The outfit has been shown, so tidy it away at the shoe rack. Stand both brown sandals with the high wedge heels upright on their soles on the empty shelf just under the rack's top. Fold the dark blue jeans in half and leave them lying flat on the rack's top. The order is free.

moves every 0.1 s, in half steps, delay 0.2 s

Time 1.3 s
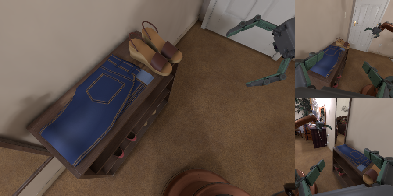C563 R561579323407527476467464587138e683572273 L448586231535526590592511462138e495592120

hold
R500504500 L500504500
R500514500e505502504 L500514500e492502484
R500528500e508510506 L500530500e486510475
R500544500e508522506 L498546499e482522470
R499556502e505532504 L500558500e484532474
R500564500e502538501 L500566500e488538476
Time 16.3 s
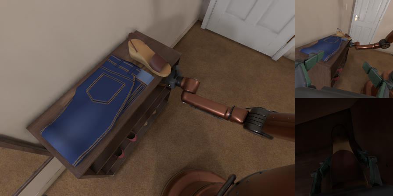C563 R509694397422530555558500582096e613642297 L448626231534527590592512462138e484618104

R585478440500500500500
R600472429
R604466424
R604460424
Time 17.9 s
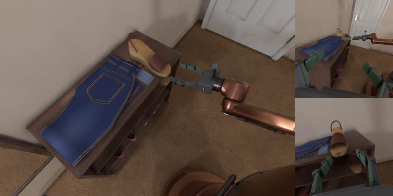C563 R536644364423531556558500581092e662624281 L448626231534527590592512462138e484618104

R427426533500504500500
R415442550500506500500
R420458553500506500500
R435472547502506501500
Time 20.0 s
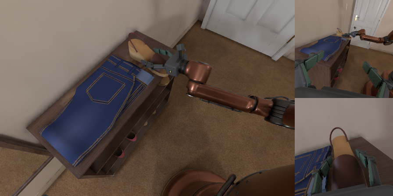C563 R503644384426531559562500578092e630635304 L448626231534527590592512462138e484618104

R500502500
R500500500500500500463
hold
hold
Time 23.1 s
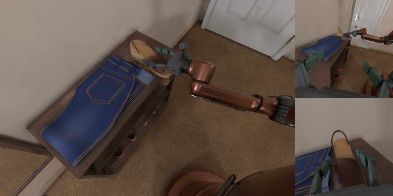C563 R506639382426531559562500578092e633632305 L448626231534527590592512462138e484618104

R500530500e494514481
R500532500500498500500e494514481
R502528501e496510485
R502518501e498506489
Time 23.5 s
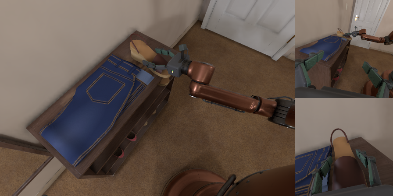C563 R506643382425531559562500578092e632634303 L448626231534527590592512462138e484618104

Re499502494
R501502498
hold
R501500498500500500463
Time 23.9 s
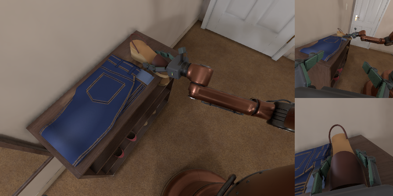C563 R506646382425531558561500579092e632635301 L448626231534527590592512462138e484618104

hold
hold
hold
hold
hold
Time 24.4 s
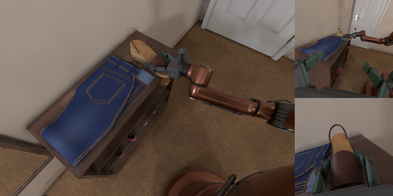C563 R506646382425531558561500579082e632635301 L448626231534527590592512462138e484618104

hold
hold
R501496498
R504488498
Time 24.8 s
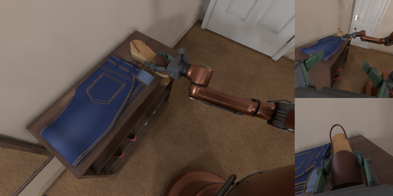C563 R506646382425531558561500579073e632635301 L448626231534527590592512462138e484618104

R509478494
R513466489
R514464488
R511468491
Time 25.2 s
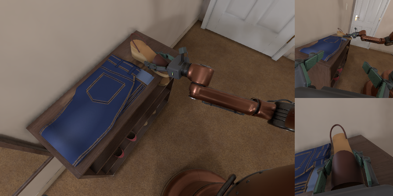C563 R507644381425531558561500579073e634633302 L448626231534527590592511462138e484618104

R506480495
R504488498
hold
hold
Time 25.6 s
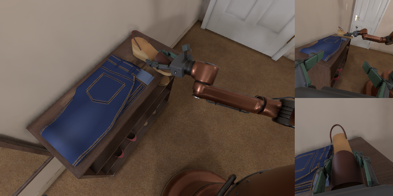C563 R508640380425531558561500579072e636632303 L448626231534527590592512462138e484618104

hold
R511498488
R525498476
R549498452
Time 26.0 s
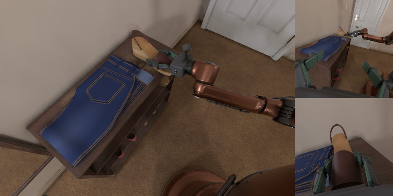C563 R509639380425531558561500579072e637631303 L448626231534527590592511462138e484618104

R571496433500498503500e570492430
R588498415e588486408
R597496407500496503500e595478396
R599498404e595468388
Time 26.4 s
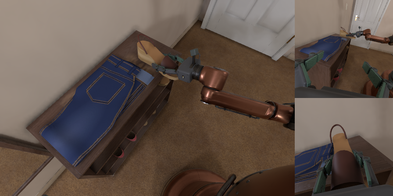C563 R519639370425531558561500579072e648630293 L448626231534527590592511462138e484618104

R599498404500496500500e591458383
R595502406e583454378
R590510409500496500500e571452374
R577526420
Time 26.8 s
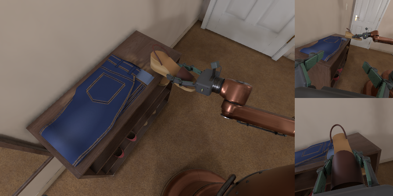C563 R536639354423531556559500580072e664624274 L448626231534527590592512462138e484618104

R565544431
R545566444
R529588457
R512610469
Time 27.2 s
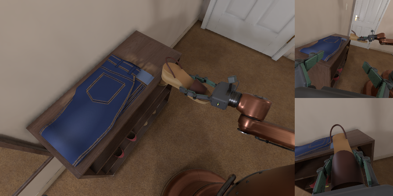C563 R548646341423531555558500581072e670618254 L448626231534527590592512462138e484618104

R501624478
R492632484
R487632488500498500500
R479620495
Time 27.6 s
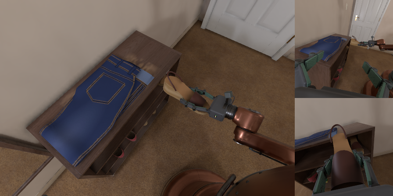C563 R549666337423530555558500581072e661624241 L448626231534527590592512462138e484618104

R467604505
R449580523
R432558540
R416534555
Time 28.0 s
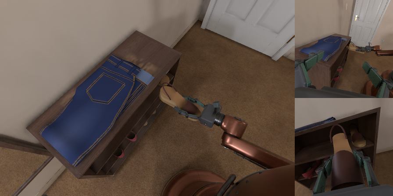C563 R543685337422530555558500582072e649633240 L448626231534527590592512462138e484618104

R403518566
R396506573
R394504576
R394502576
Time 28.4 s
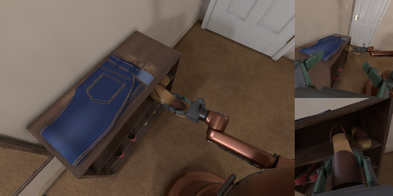C563 R528690348422531555558501582072e637642251 L448626231534527590592512462138e484618104

R394502576
R395500575
R399500572
R410504563
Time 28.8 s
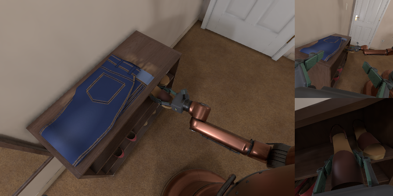C563 R510690361422531555557501582072e622647266 L448626231534527590592512462138e484618104

R424506554
R444510541
R459512530
R473512520
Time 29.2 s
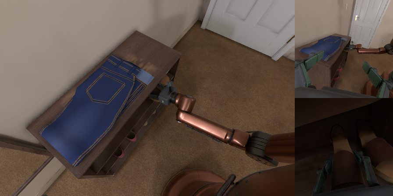C563 R496692371422531555557501582072e608649276 L448626231534527590592512462138e484618104

R481508513
R487504508
hold
R499498502
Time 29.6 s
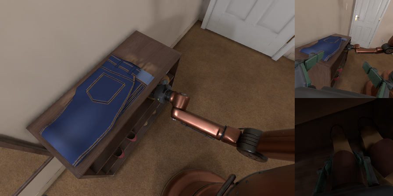C563 R491694374422531555558501582072e603649278 L448626231534527590592512462138e484618104

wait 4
R501496498
hold
hold
hold
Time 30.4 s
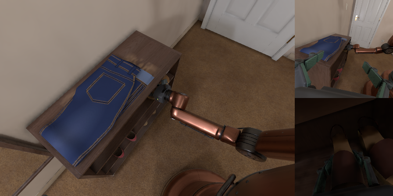C563 R491694374422531555558501582072e603649279 L448626231534527590592512462138e484618104

R500498500500500500522
hold
hold
hold
hold
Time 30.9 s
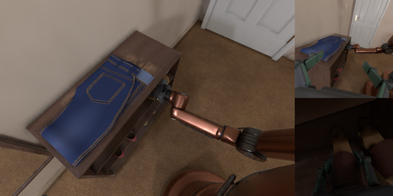C563 R491693374422531555558500582082e603649279 L448626231534527590592512462138e484618104

hold
R503500500
R513498492
R528494481
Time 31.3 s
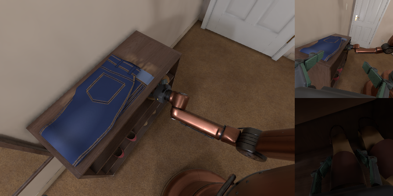C563 R491693374422531555558500582096e603649279 L448626231534527590592512462138e484618104

R554488463
R577482444
R595476433
R603470426
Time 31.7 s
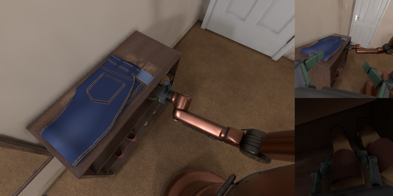C563 R497692370422531555558500582096e612648274 L448626231534527590592511462138e484618104

R605464423
R600458422500500500484
R580450422
R556440422501498498500
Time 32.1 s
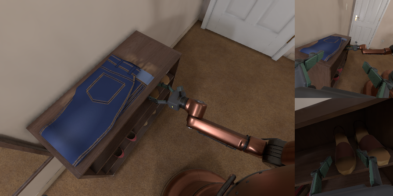C563 R514687357423532555558500581096e631645263 L448626231534527590592512462138e484618104

R522428425500498497500e565468465
R493418424499498494500
R466410424497496493500
R449406424499496492500
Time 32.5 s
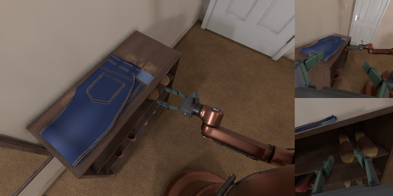C563 R523677344423533555558500582080e643639256 L448626231534527590592512462138e484618104

R441402425499496492500
R438400426497496493500e482510546
R438398426497496493500e463520545
R438400426496494492500e444526541
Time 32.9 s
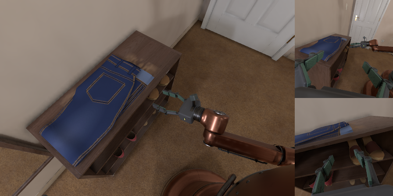C563 R515661332424537553556497583080e645638262 L448626231534527590592512462138e484618104

R432406427497494490500
R427412427497494490500
R418426429497496490500e376540519
R410438430497496490500e359538507
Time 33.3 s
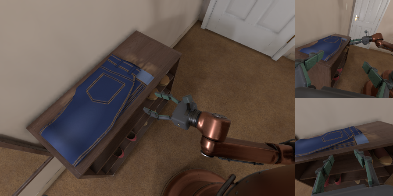C563 R503644319424542550554496584080e633644268 L448626231534527590592512462138e484618104

R400456433498496489500e348532499
R391468436498494489500e343522496
R382480438497494488500e343512493
R377488438495494489500e346500488
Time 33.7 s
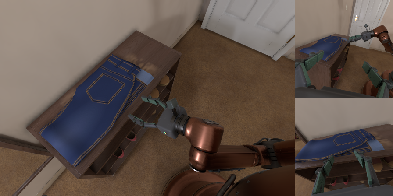C563 R488634307426547548552494585080e608649269 L448626231534527590592512462138e484618104

R374492439495496489500e353490485
R374494439497494488500e358482482
R374492439498494489500
R374492439498494489500
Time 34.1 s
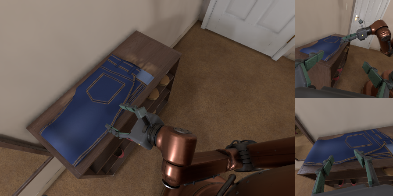C563 R467632297428553545549492587080e582649266 L448626231534527590592512462138e484618104

R375492437497494490500e371460501
R377492438495496489500e375452513
R379494442495496489500e381446515
R386494445497496490500e388440525
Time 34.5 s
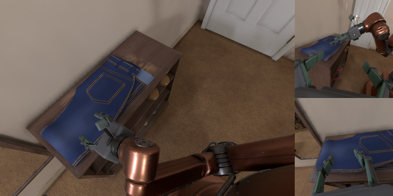C563 R445631286431558543546490588080e559642266 L448626231534527590592512462138e484618104

R408494456497496493500e413448521
R436496469496496495500
R466498485
hold
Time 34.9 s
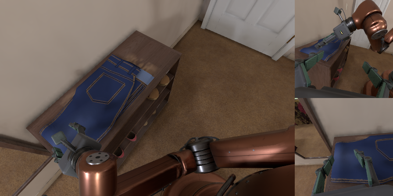C563 R427630278434563541544489589080e543633268 L448626231534527590592512462138e484618104

hold
hold
hold
R497506500
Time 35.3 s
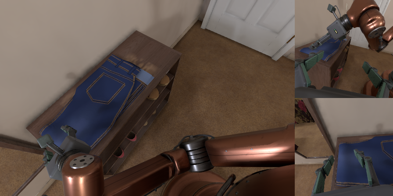C563 R424630276434564539543490590080e541632268 L448626231534527590592512462138e484618104

R492516501
R483534503
R478548504
R476556502
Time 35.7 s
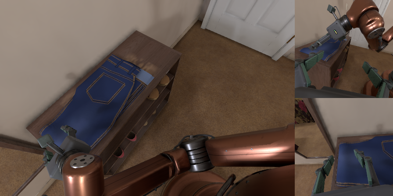C563 R423632276434564539543490590080e541632269 L448626231534527590592512462138e484618104

R480558503502498501500
R489554502
R494546501
R498534499
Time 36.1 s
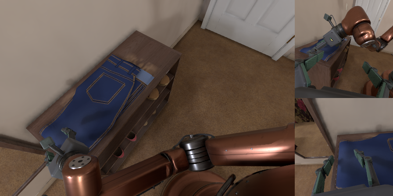C563 R419640277434564539543489590080e542632269 L448626231534527590592512462138e484618104

R500524500
R504512505
R506506512498500499492
R508502516
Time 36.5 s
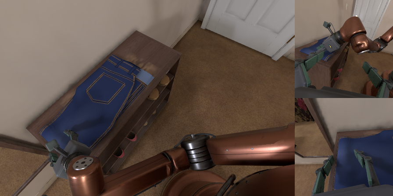C563 R419647277433563539542489590080e544633270 L448626231534527590592512462138e484618104

R509500519498500499481
R509500519
R509500519498500499490
R508502520498500499490
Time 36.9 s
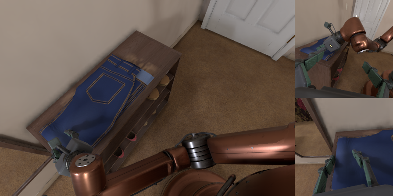C563 R420646279433563539542489590063e545634272 L448626231534527590592512462138e484618104

R508502520500500500490
R509502521500502500490e510506503
R509504519498502499490
R507506515498500499490
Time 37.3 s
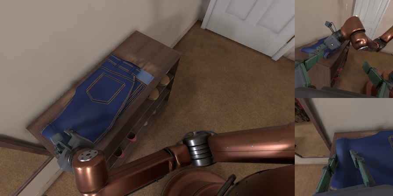C563 R421645281433563539542489590047e546635273 L448626231534527590592512462138e484618104

R505506511500500497490
R504508508500500497490
R504508505500502497490
R504508505498502499490
